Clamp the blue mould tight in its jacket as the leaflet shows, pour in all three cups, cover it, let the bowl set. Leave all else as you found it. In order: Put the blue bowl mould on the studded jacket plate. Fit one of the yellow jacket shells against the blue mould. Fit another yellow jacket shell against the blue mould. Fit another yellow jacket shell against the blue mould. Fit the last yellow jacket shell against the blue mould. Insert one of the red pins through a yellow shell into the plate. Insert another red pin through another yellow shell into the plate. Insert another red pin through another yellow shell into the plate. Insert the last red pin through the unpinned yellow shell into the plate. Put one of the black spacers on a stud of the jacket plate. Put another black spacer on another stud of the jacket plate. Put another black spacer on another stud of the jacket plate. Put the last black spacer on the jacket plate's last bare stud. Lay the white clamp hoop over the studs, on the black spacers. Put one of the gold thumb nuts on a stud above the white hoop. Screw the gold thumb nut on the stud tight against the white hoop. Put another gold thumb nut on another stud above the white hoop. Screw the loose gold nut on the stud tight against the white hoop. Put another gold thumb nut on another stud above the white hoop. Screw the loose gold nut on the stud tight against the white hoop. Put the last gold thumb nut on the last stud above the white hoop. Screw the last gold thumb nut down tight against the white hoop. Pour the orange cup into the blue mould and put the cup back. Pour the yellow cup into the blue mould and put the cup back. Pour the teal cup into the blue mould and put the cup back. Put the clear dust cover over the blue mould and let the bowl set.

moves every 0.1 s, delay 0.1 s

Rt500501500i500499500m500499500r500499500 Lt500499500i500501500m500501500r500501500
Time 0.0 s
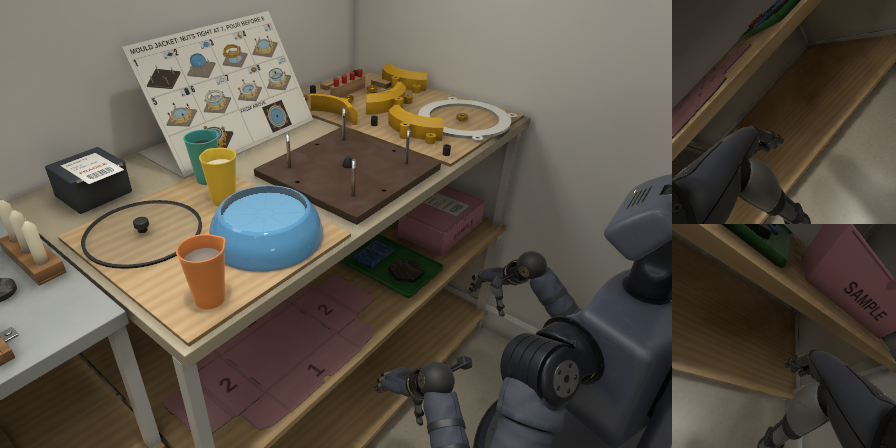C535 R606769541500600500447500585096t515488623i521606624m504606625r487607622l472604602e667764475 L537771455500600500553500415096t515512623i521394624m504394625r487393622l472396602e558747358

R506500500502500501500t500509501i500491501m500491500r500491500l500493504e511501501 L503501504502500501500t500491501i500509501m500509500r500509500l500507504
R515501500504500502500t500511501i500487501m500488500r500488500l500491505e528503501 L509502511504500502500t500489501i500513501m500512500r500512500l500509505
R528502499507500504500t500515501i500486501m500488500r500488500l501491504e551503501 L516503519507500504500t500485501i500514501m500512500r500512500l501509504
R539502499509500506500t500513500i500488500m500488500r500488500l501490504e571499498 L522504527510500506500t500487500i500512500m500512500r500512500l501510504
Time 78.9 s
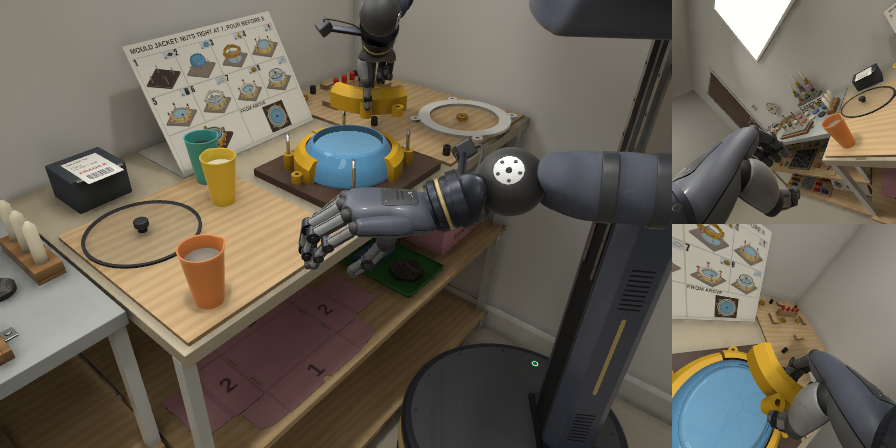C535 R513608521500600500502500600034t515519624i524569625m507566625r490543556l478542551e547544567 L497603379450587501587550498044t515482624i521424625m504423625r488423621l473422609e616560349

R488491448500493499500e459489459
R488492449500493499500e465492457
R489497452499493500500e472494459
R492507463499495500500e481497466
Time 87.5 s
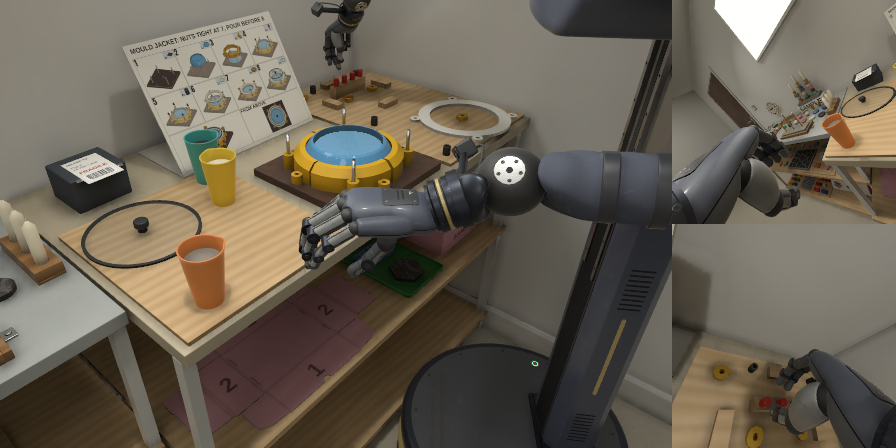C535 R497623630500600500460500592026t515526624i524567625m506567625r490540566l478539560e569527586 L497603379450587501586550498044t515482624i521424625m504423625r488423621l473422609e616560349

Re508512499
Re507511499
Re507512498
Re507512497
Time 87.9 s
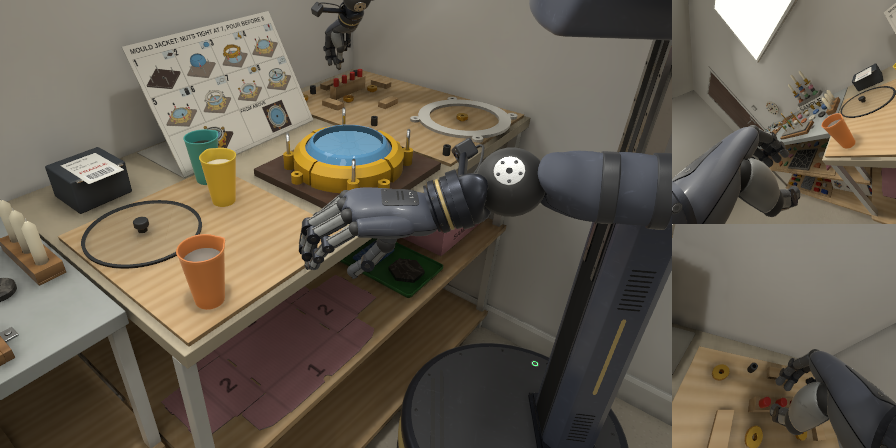C535 R497623630500600500460500592026t515526624i524567625m506567625r490540566l478539560e573532586 L497603379450587501586550498044t515482624i521424625m504423625r488423621l473422609e616560349

Re507513497
Re507513497
Re506513496
Re506514495
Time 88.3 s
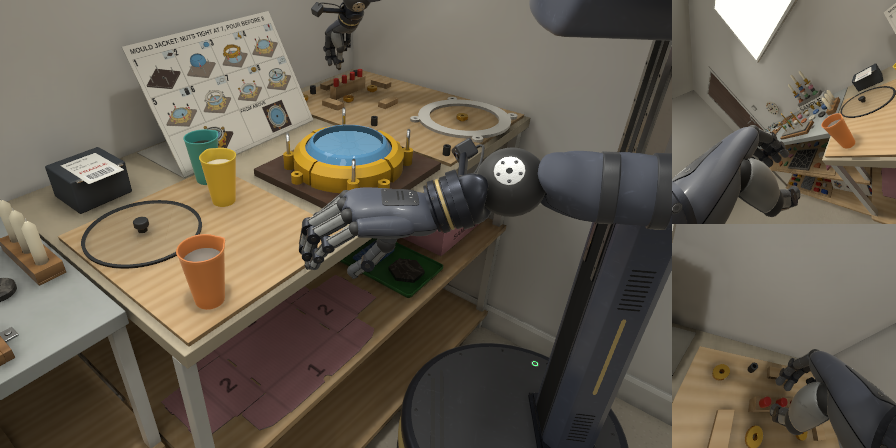C535 R497623630500600500460500592026t515526624i524567625m506567625r490540566l478539560e576538584 L497603379450587501586550498044t515482624i521424625m504423625r488423621l473422609e616560349

Re505515494
Re505515494
Re504515493
Re503516492
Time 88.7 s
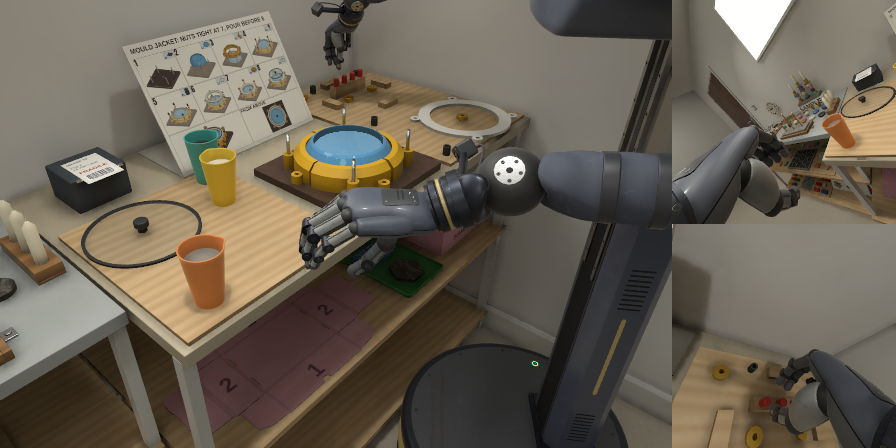C535 R497623630500600500460500592026t515526624i524567625m506567625r490540566l478539560e578544582 L497603379450587501586550498044t515482624i521424625m504423625r488423621l473422609e616560349

Re503516491
Re502517490
Re501518488
Re500516488
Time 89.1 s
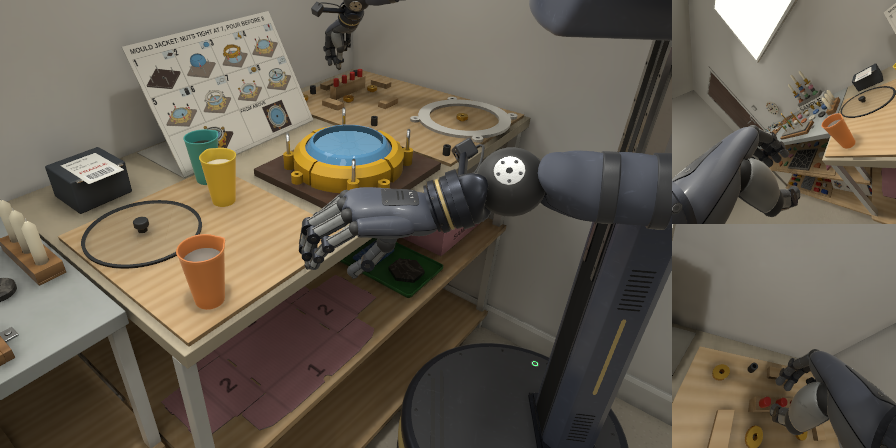C535 R497623630500600500460500592026t515526624i524567625m506567625r490540566l478539560e579551578 L497603379450587501586550498044t515482624i521424625m504423625r488423621l473422609e616560349

hold
hold
hold
R500507500
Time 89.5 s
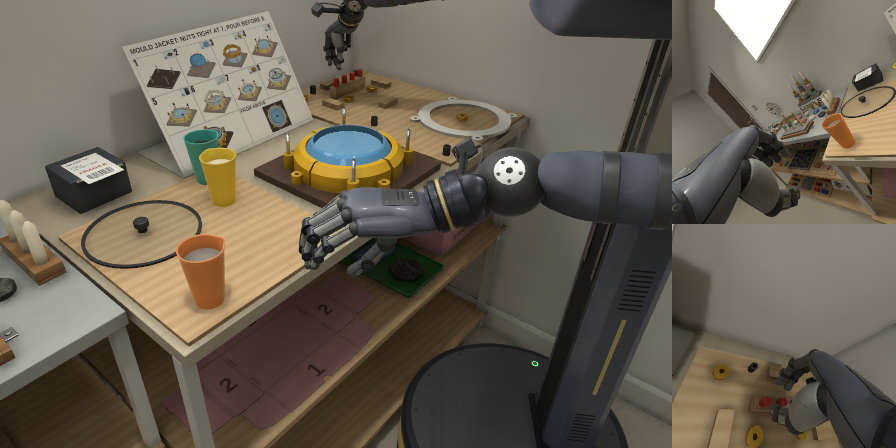C535 R497623630500600500460500592026t515526624i524567625m506567625r490540566l478539560e579555575 L497603379450587501586550498044t515482624i521424625m504423625r488423621l473422609e616560349

R500516500
R501522500
R500523500500500501500t500504500i500496500m500496500
R500520499t500505500i500495500m500495500
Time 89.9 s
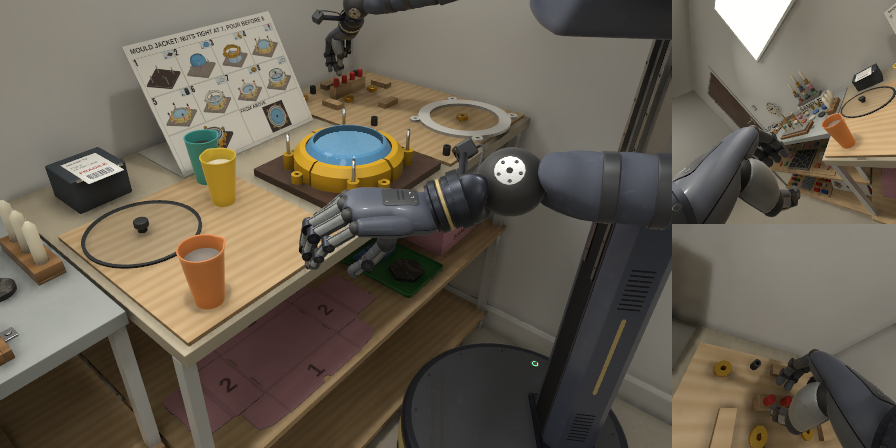C535 R498629630500600500460500592026t515526624i524567625m506567625r490540566l478539560e577557573 L497603379450586501586550498044t515482624i521424625m504423625r488423621l473422609e616560349

R500514499t500505500i500495500m500495500
R501507500t500504500i500495500m500495500
Rt500504500i500495500m500495500
R500500500t500504500i500495500m500495500
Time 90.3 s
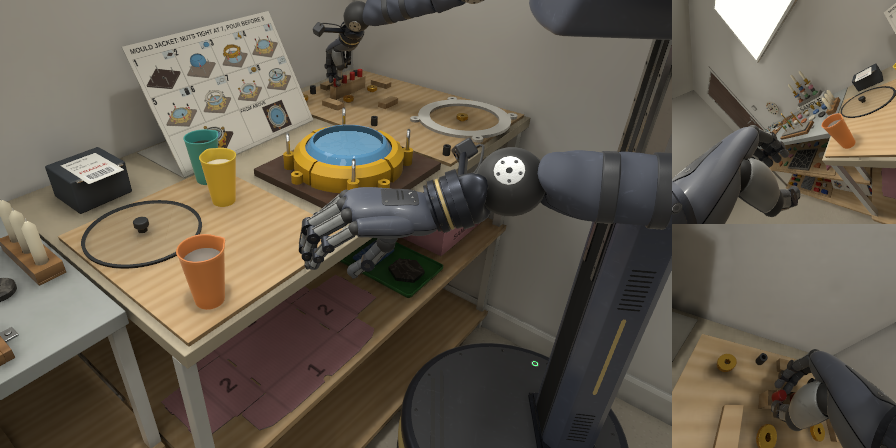C535 R498635630500600500460500592015t515532624i524561625m506562625r490540566l478539560e574559571 L497603379450587501586550498044t515482624i521424625m504423625r488423621l473422609e616560349

Rt500504500i500495500m500495500
Rt500501500i499499500m500499500
Rt500507498i499497499m500498499r500500499l501500499
Rt501512496i498495498m500496497r500500497l501500497
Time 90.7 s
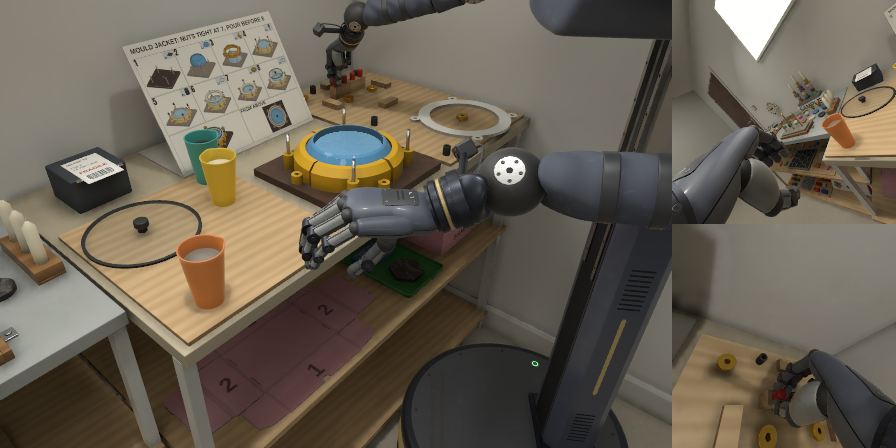C535 R498635630500600500460500592010t515533625i524558626m506558626r490540566l478539560e574559571 L497603379450587501586550498044t515482624i521424625m504423625r488423621l473422609e616560349

Rt501515494i499493497m500494496
Rt501514495r500500497l501500497
Ri499492497m499492497r500500497l501501497
R500498500
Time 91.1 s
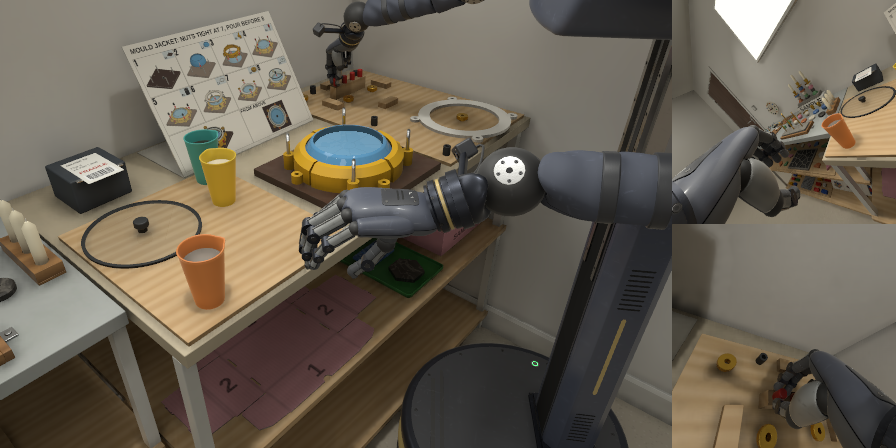C535 R498635630500600500460500592008t515535624i524557625m507558625r490540563l479539557e574559571 L497603379450587501586550498044t515482624i521424625m504423625r488423621l473422609e616560349

R500488500r500500497l500500498
R500477500r500500497l500500498
R501466498
R502462492500499500500
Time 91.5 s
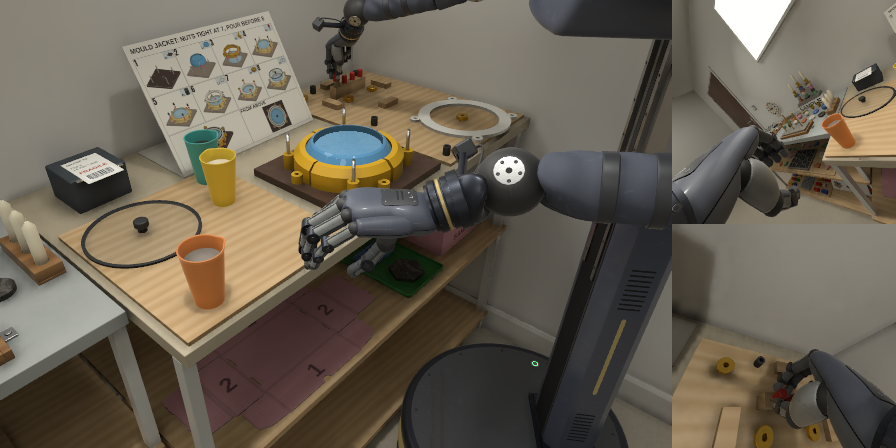C535 R497630630500600500460500592007t515535624i524557625m506557625r490540559l479540554e577558573 L497603379450587501587550498044t515482624i521424625m504423625r488423621l473422609e616560349

R505470476500494500500t502514496r500501498l500501498
R508482460499489500500
R509491451499486499500
R509495447500486500500r499501499l500501499
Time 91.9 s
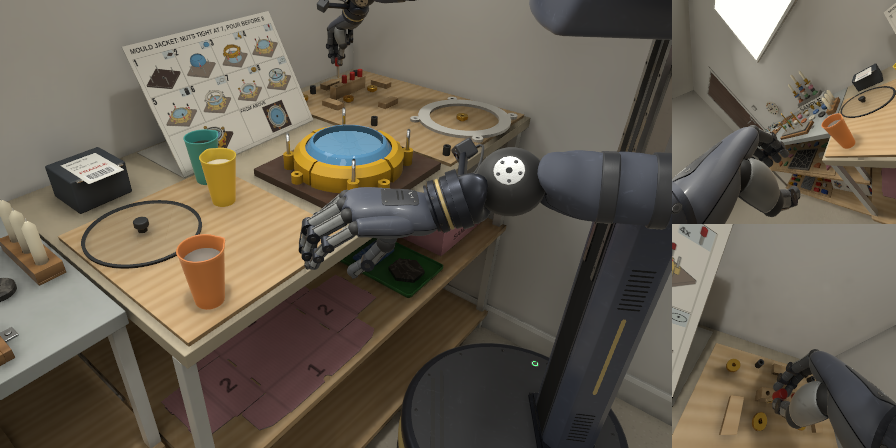C535 R499617620499600500453500588007t515535624i524557625m506557625r491541557l479541552e589554577 L497603379450587501586550498044t515482624i521424625m504423625r488423621l473422609e616560349

R510498447500487500500
R510498447499486500500
R510498447499486499500r500502499
R510498447499487500500e513495502
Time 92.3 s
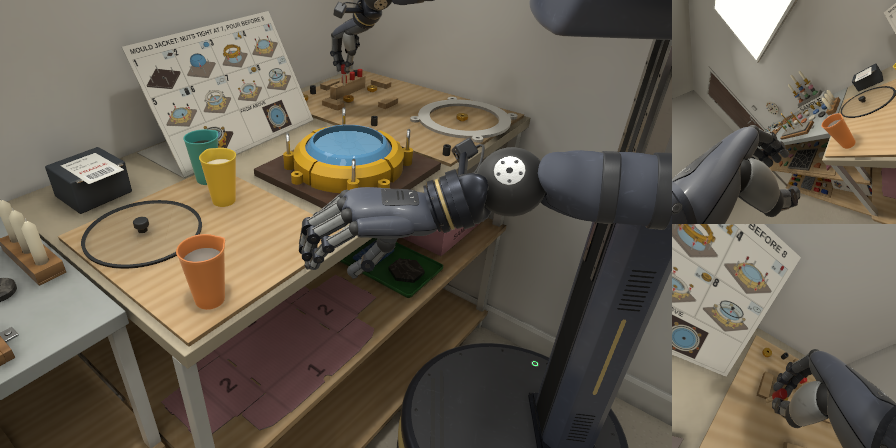C535 R503616597499600500435499576007t516535624i524557625m506557625r490542556l478542551e600552579 L497603379450587501586550498044t515482624i521424625m504423625r488423621l473422609e616560349

R509498447499487500500
R509497447500486500500
R509497447500486500500
R510498448499486499500
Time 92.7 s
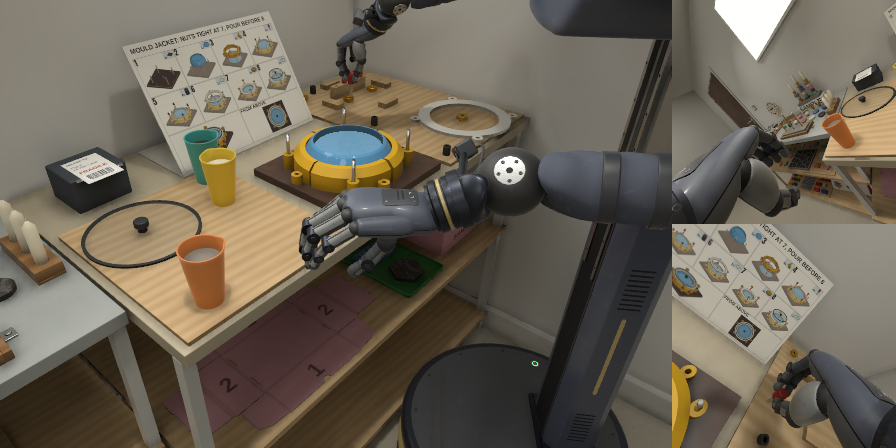C535 R507614574499600500421499562007t516535624i524557625m506557625r490543555l478542551e605551579 L497603379450587501586550498044t515482624i521424625m504423625r488423621l473422609e616560349

R509498448499487500500
R510498447500487500500
R510497447500486500500
R509497448499486500500e496511492
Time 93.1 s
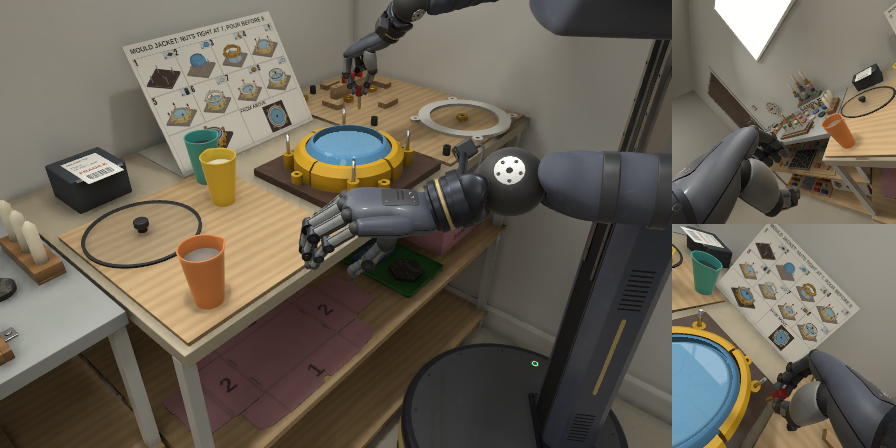C535 R512613551500600500411500545007t516535624i524557625m506557625r490543555l478542551e606555576 L497603379450587501586550498044t515482624i521424625m504423625r488423621l473422609e616560349

R509497448499487500500e494513491
R510497448500487499500
R509497448500487500500
R509497447499486500500
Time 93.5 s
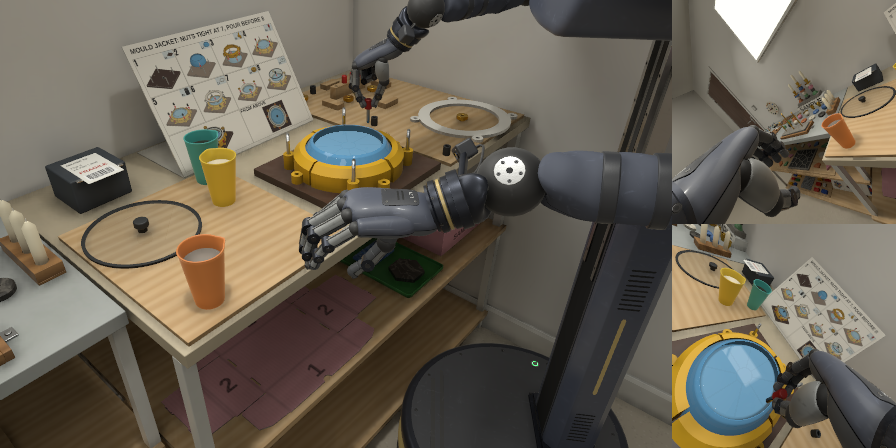C535 R516612528500600500403500526007t516535624i524557625m506557625r490543555l478542551e604562571 L497603379450587501586550498044t515482624i521424625m504423625r488423621l473422609e616560349

R509498447499486500500
R510500449500487500500
R508506455500487500500t500514496
R507514463500488500500
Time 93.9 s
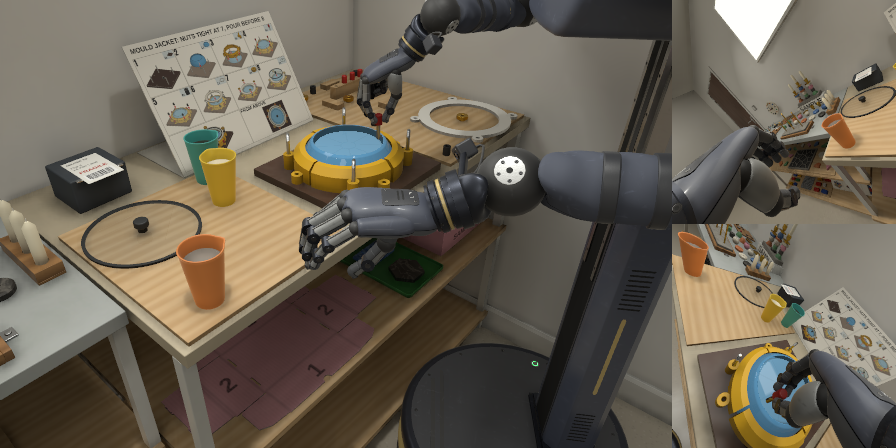C535 R520611505500600500400500505007t516535624i524557625m506557625r490543555l478542551e601571562 L497603379450587501586550498044t515482624i521424625m504423625r488423621l473422609e616560349

R505522474499493500500e498508488
R503526485
R501525493
R501522498
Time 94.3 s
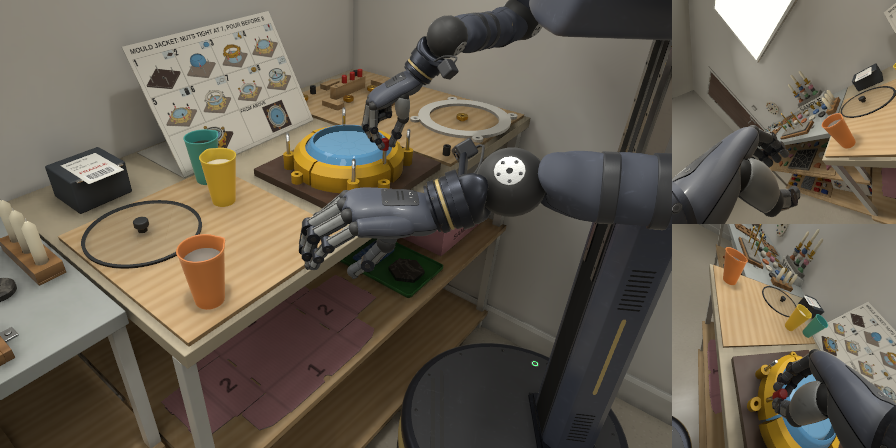C535 R522620492500600500400500494007t515535625i524557625m506557625r490543555l478542551e600575556 L497603379450587501586550498044t515482624i521424625m504423625r488423621l473422609e616560349

R501513500500500500500
hold
R500500500
hold
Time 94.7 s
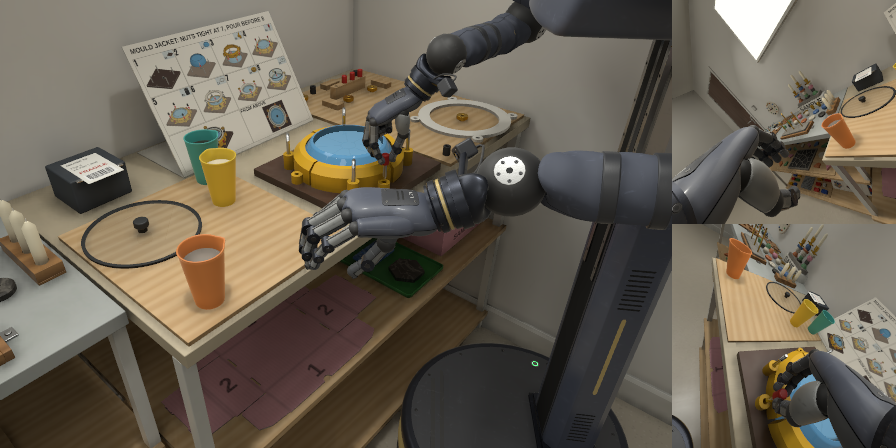C535 R522626492500600499400500494007t515535625i524557625m506557625r490543555l478542551e601576554 L497603379450587501586550498044t515482624i521424625m504423625r488423621l473422609e616560349

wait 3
R500501500
R499503500
R499505500
R500506500
R501506500
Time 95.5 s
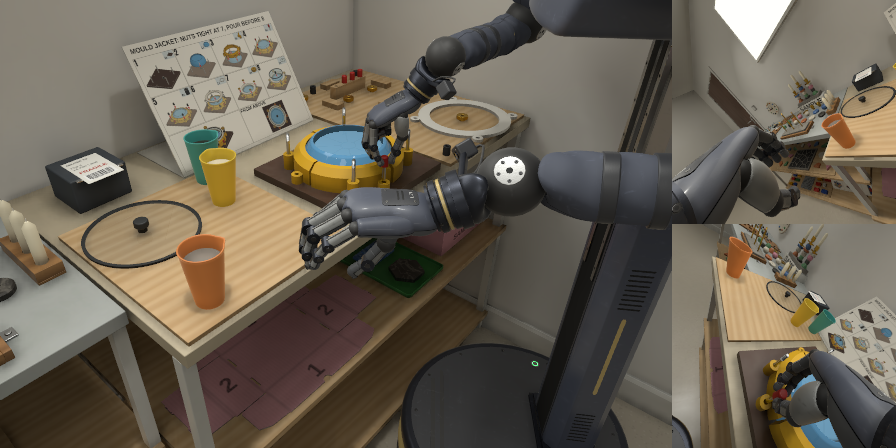C535 R522627492500600499400500494007t515535625i524557625m506557625r490543555l478542551e601576554 L497603379450587501586550498044t515482624i521424625m504423625r488423621l473422609e616560349

R501504500
R500503499
R500504499
R501505499
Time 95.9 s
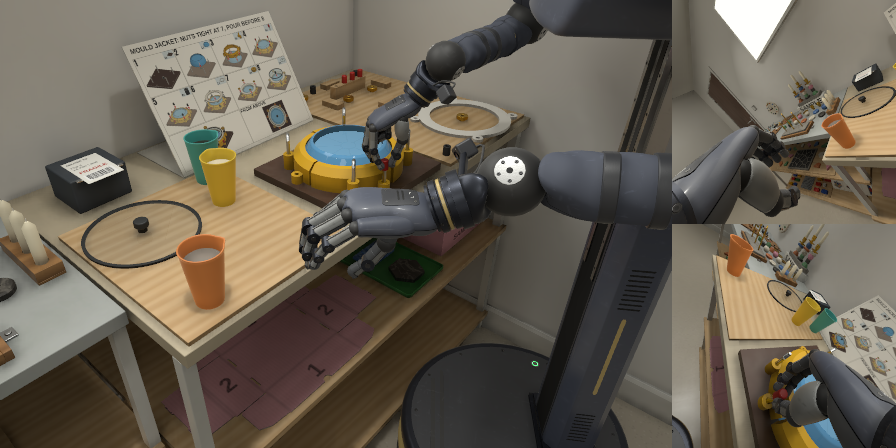C535 R522629491500600499400500494007t515535624i524557625m506557625r490543555l478542551e602577553 L497603379450586501586550498044t515482624i521424625m504423625r488423621l473422609e616560349

R502506500
hold
R502506501
hold
hold
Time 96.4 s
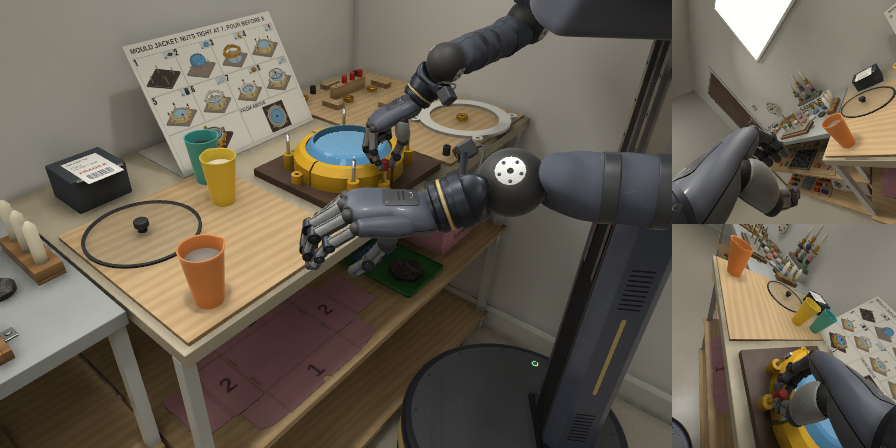C535 R522629491499600499400499494007t515535624i524557625m505557625r490543555l478542551e602577553 L497603379450586501586550498044t515482624i521424625m504423625r488423621l473422609e616560349

R501502501
R501499501
R500499500
Rt501511496i498494498m500494497
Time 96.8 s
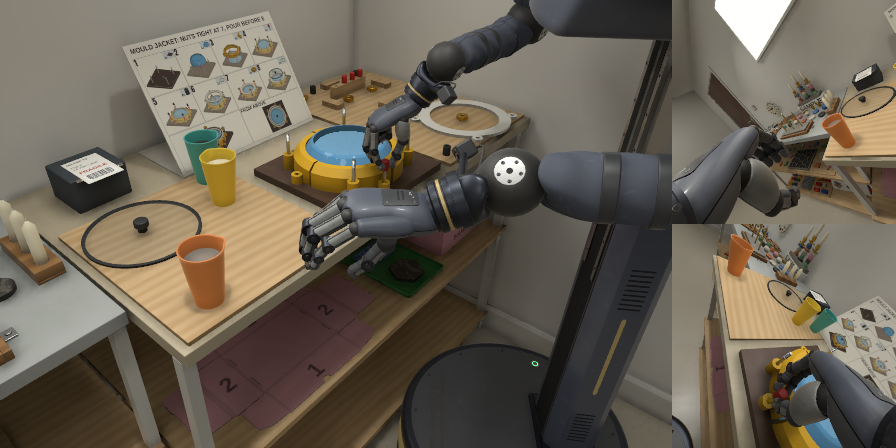C535 R522629491500600500400500494007t515535625i524557625m505557625r490543555l478542551e602577553 L497603379450587501586550498044t515482624i521424625m504423625r488423621l473422609e616560349

R501499499t500504499i499498499m500498499
Rt500499500i500501500m500501500
Rt500498500i500502500m500502500
R500500500t500497500i500503500m500503500
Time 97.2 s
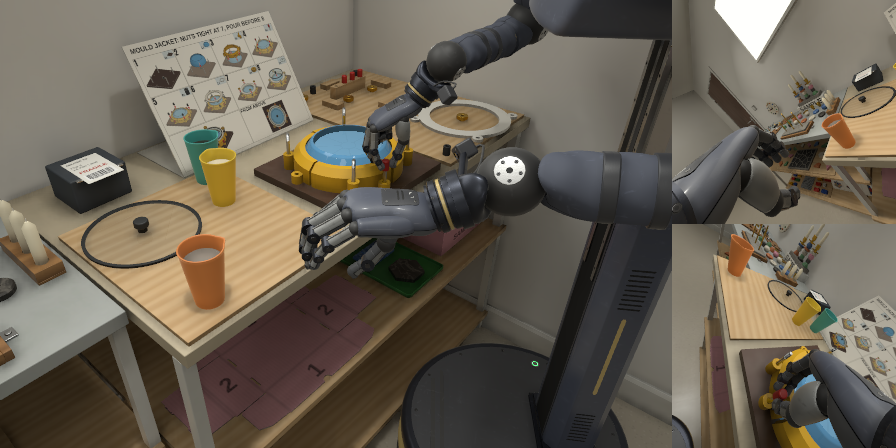C535 R522629491500600500400500494010t515534625i524558625m505559626r490543555l478542551e602577553 L497603379450587501586550498044t515482624i521424625m504423625r488423621l473422609e616560349

Rt500496500i500504500m500504500
Rt500495500i500507500m500507500r500498504l500499504
Ri500505500m501505500l500499503
Rr500498507l501498506
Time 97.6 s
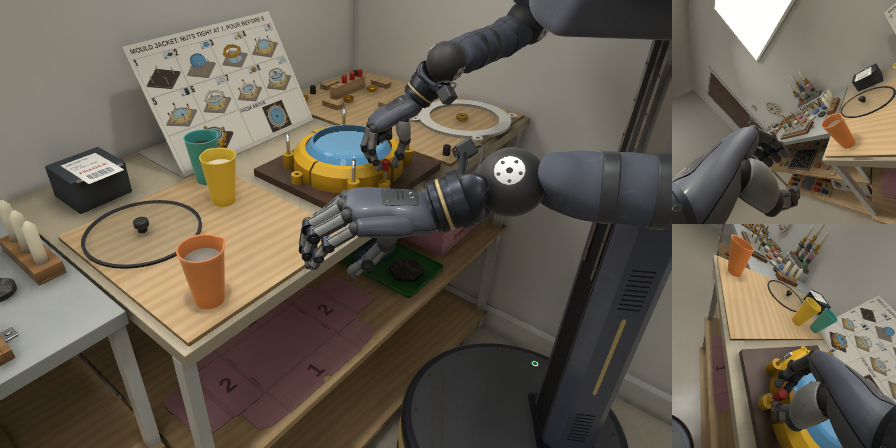C535 R522629491500600499400500494020t515529625i524564625m505564625r490542558l478541552e602577553 L497603379450587501586550498044t515482624i521424625m504423625r488423621l473422609e616560349

Rr500500504l500500503
Rr500500502l500500503
Rr500500502l500500502
R499500501i499500500
R499499501r500500502
